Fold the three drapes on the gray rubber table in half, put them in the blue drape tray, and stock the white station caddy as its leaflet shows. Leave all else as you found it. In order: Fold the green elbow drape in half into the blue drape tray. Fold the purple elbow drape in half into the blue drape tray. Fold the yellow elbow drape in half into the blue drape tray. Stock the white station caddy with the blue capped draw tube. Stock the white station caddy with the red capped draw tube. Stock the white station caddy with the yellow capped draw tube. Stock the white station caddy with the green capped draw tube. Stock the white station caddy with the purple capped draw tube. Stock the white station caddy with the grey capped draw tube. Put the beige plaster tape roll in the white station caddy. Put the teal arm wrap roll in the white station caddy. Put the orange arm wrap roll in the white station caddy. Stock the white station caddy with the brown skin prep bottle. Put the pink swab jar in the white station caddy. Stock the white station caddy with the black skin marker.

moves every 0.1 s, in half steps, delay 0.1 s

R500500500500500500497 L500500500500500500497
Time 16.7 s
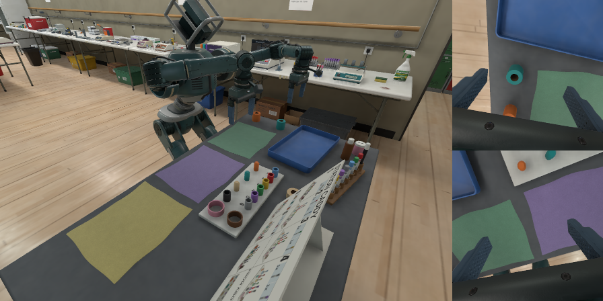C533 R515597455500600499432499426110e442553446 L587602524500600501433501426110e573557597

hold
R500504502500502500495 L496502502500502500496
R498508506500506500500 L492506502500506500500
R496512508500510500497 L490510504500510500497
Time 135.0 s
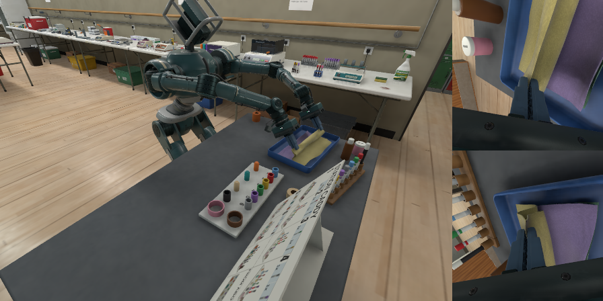C533 R579636459548576457443565551002e483570469 L622636506548577457443564551003e575584602

R484514514 L486514514
R486510512 L486512514
R486510514 L486508514
R486510514 L486508514
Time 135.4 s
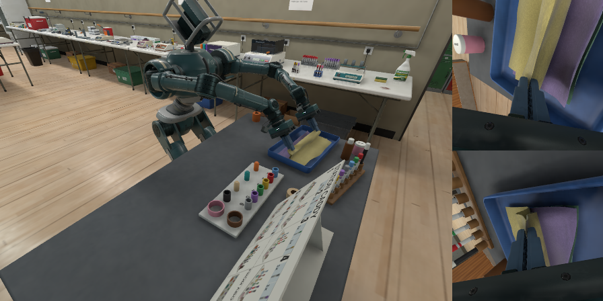C533 R576639462547577457443564552002e483569468 L618639510548576457443564551003e574586606

R486508512 L486508512
R486506512 L486508512
R486506514 L486508514
R486506514 L486506514
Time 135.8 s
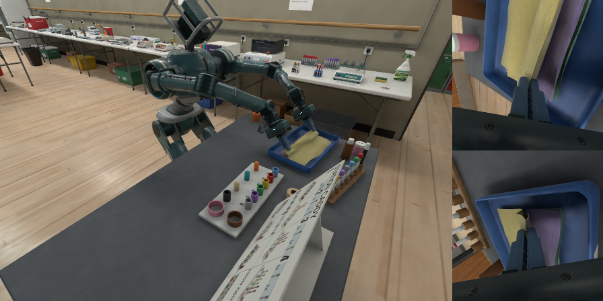C533 R572641466547577457443564552002e482569467 L614641513548576457443564551003e574586609

R486506512 L486506512
R488506512 L488506510
R490504510 L490504510
R492504508 L490504510
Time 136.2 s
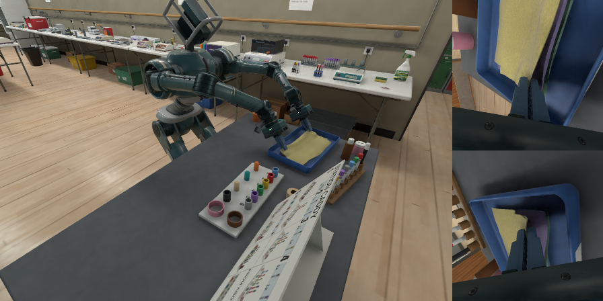C533 R569643469547577457443564552002e481568466 L612643515548576457443564551003e573587612

R492504506 L492504508
R494502504
R496500502 L498502502
hold
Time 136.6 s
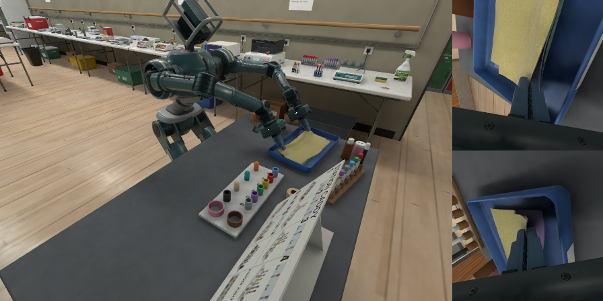C533 R568643470547577457443564552002e481568466 L610643517548576457443564551003e573587614

L500500502
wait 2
R502496498 L502496498
R506492496 L506490494
R510484492 L510482490
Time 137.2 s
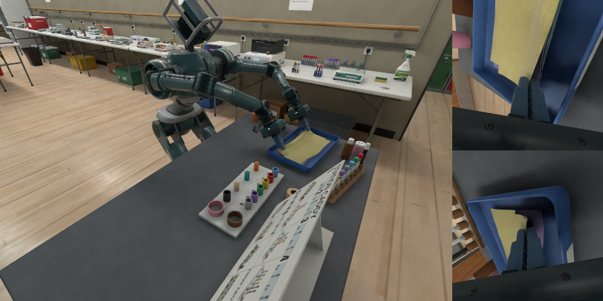C533 R568643470547577457443564552002e481567466 L610643517548577457443564551003e573587614

R514476488 L514476488e504484488
R516470484 L516470484
R516466484 L516466484
R516464484 L516464484
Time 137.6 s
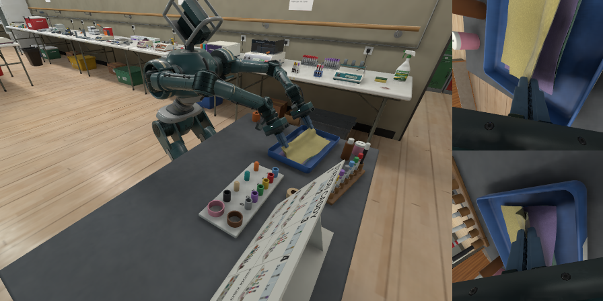C533 R570638467547577457443564552002e481566466 L613638514548576457443564551003e574584612

R516462486 L516462486
R512462490 L510462490
R508464492 L506464492
R502462496 L502462496
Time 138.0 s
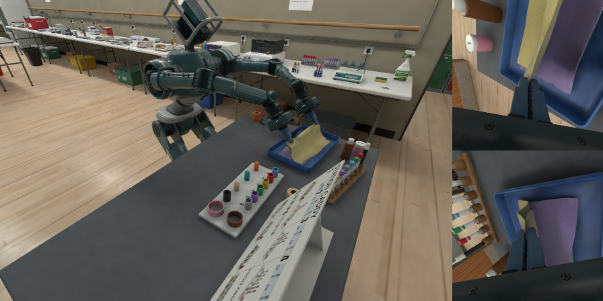C533 R574630464547577457443564552002e481563466 L616630511548577457443564551003e574582609

R500460498 L500462498
R498458498 L500456498
R498456498e492472502 L498456498
R498454498 L498454498
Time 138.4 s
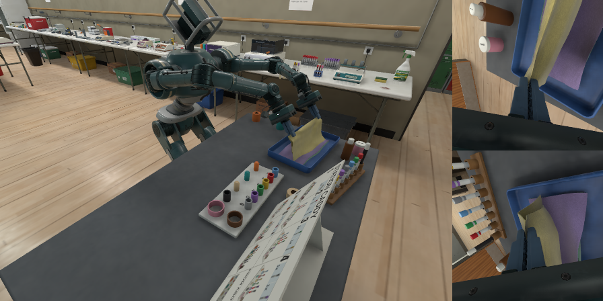C533 R574621464547577457443564552002e479559466 L616621511548577457443564551003e574579608

R498454496 L496454496
R496458494 L496458496
R496464494 L496464496e500480494
R496472496 L496472494
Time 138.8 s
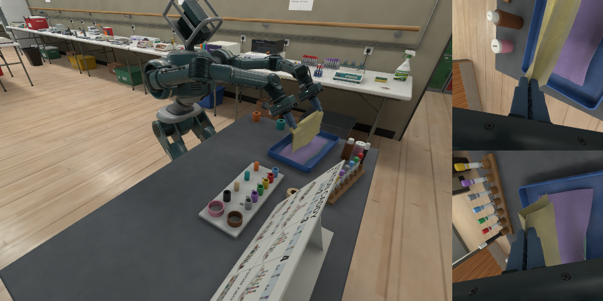C533 R573611463547577457443564552002e477554466 L616611510548577457443564551003e574575608

R494482496 L494482494
R490492496 L490490496500500502500
R482494497502500502500 L482496497
R472496499 L472498499502500502500
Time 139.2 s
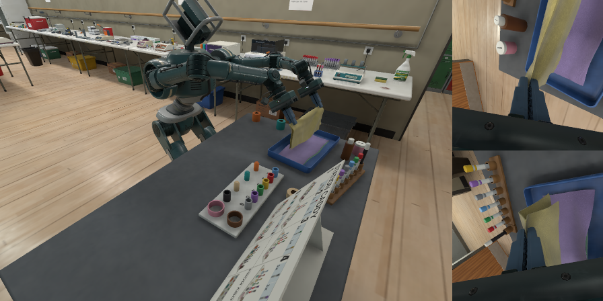C533 R572607462547577457443564552002e475551465 L614607509547577457443564552003e575573607

R462498501504500504500 L462498503504500504500
R452500505506500506500 L452498505506500506500
R448498506506500506500 L448498506506500506500
R444498506506500508500 L442498506506500508500
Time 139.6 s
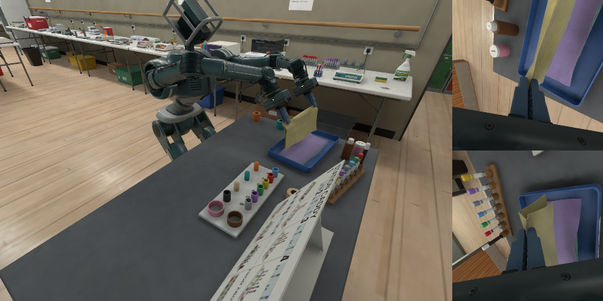C533 R565606462545579459442561553002e470548461 L608606509546579459441562553003e574572607

R440500508506500508500 L440500506508500508500
R438500508506500506500 L440500506508500506500
R440500508506500506500 L440500506506500506500
R444500506506500508500 L444500506504500506500e500490500
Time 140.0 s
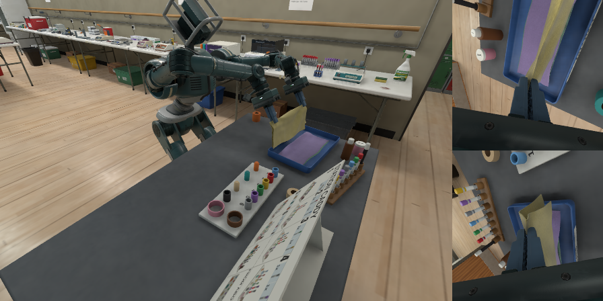C533 R550606464541583463438556556002e461545455 L593606511541583463438555556003e574571606

R450500505506500506500 L450500507504500506500e500490498
R458502503504500504500 L458500503504500504500e500494494
R466502501 L464502499504502504500e500496492
R472502499 L472504499
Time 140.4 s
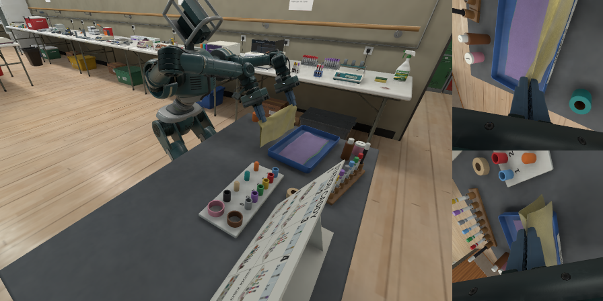C533 R539606465538586466436551558002e453544451 L582606513538586466436551557003e574569605

R476506499 L476506499
R480514497e488498496 L478514497
R480518495502500502500e488500496 L482520497
R480522497 L482522497
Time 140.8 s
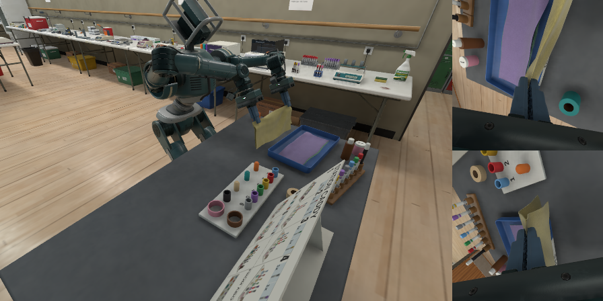C533 R534608465537586466436551558002e449543450 L576607512537587466436550558003e575569603

R482526497 L482524497
R484526498 L484526498
R486524498 L486526496
R488522498 L486522496
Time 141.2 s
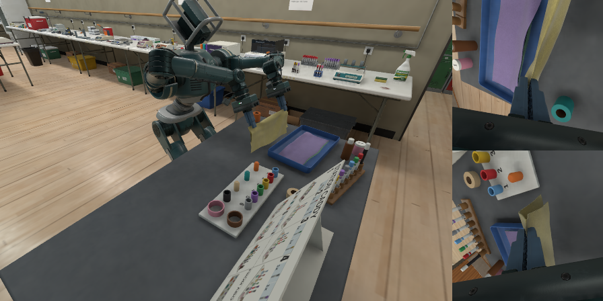C533 R530613465537587467436550558002e446545448 L572613512537587466436550558003e575571602

R490520498 L490520498
R494514500 L494514500
R496510500 L496510500
hold
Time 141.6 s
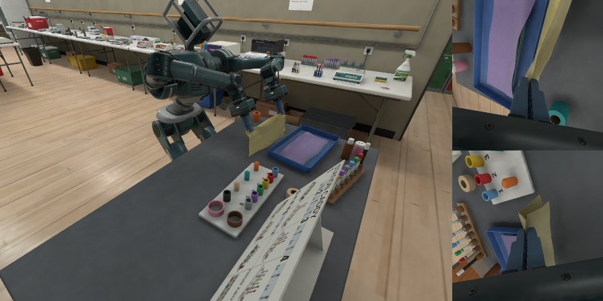C533 R527617464537587467436550558002e446547447 L570617511537587466436550558003e575573601

hold
hold
hold
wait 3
R500504500 L498504502
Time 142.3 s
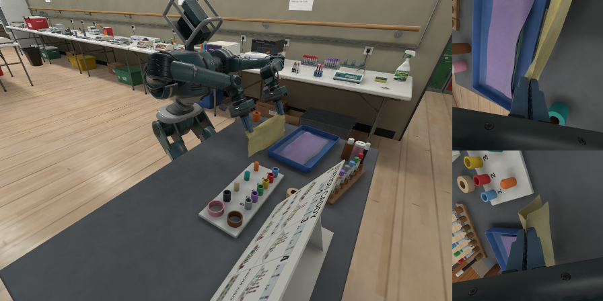C533 R527618464537587467436550558002e446547447 L570618511537587466436550558003e575573601

R498508502 L498508502
R496514504 L498514502
R496518504 L496520504
R494524504 L494524506
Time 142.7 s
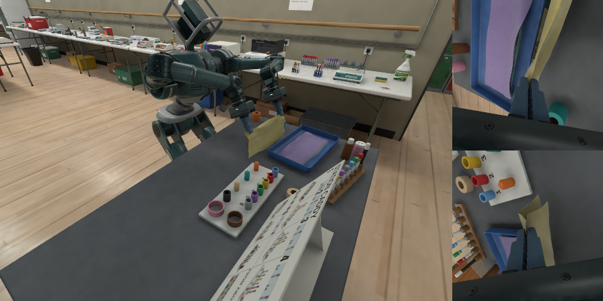C533 R527619465537587467436550558002e446548446 L569619511537587466436550558003e575574601

R492526506 L494526506
R492526506 L492526506
R494526508 L492524508
R492526510 L492526508
